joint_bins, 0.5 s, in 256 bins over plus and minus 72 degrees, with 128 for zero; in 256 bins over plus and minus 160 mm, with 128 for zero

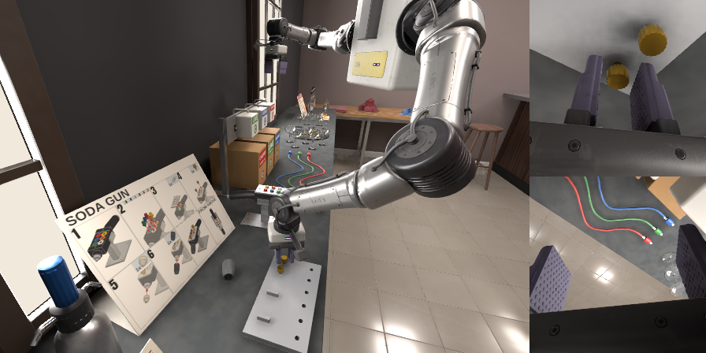R joints 25 93 -17 134 -83 91 16, 326 -402 510, 4 3 -100, 47 -88 -1, 94. L joints 36 46 -84 88 50 -57 -40, 393 293 43, 0 0 -100, 100 -2 0, 28. Torso joints 636. Base. Camera 517 824 549, -11 -90 -42, -99 11 1

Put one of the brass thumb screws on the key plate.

128 128 128 128 128 128 128 255 128 128 128 128 128 128 128 27 128 128 128 128
